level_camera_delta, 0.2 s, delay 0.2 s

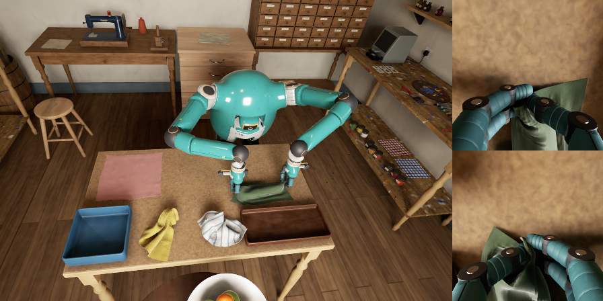R 108 972 760, 0 100 0, -13 0 99, 0, tips 0 -4 143, 12 6 145, -12 8 146. L 352 973 810, -2 100 0, 13 0 -99, 0, tips 0 4 142, 12 -2 144, -12 -9 146. Base. Camera 1000, 5 69 72, 100 -7 0

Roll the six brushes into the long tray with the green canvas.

R502487502t500514492i500488495m500487494 L499486497t500487493i500507496m500516493 B500500500
